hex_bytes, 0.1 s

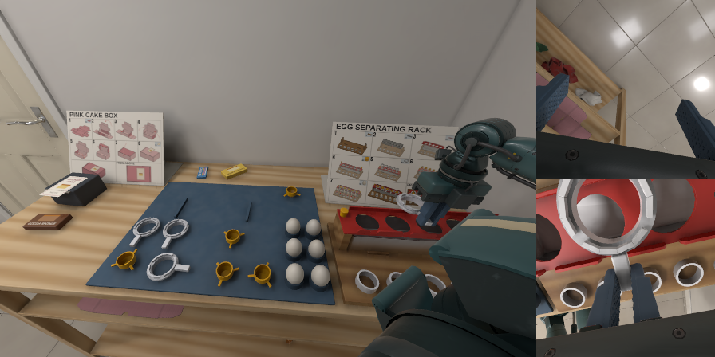R 378 351 324, -1 100 -1, 100 1 -8, 13. L -553 304 -84, 0 100 0, -86 0 -51, 110. Base. Head -31 35. Camera 511, 0 58 81, 100 0 0

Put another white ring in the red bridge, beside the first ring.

7D9962818800800800FFF800800800800800800000800800800800800
